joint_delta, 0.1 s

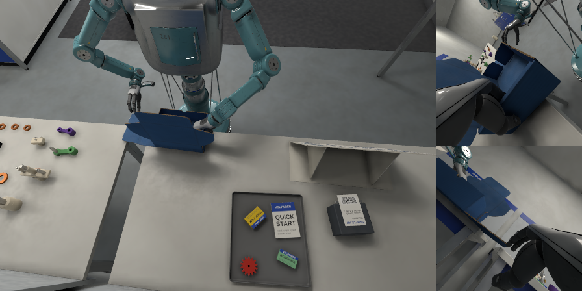R joints 26 51 -115 97 -84 -99 136, 290 -256 804, 82 7 -56, 56 5 83, 63, tips 15 8 124, 21 86 126, 4 86 126. L joints 39 35 -47 94 71 -61 -62, 475 126 859, 26 -1 -97, 3 100 -1, 5, tips 16 -31 124, 24 -49 125, 4 -53 123. Torso joints 352. Base. Camera 965 271 1791, -44 -7 -90, -7 100 -5

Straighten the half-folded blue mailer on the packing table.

R500500500500500500500501t500500500i500500500m500500500 L501501500500500499499501t499501500i499499500m500499500 B500500500
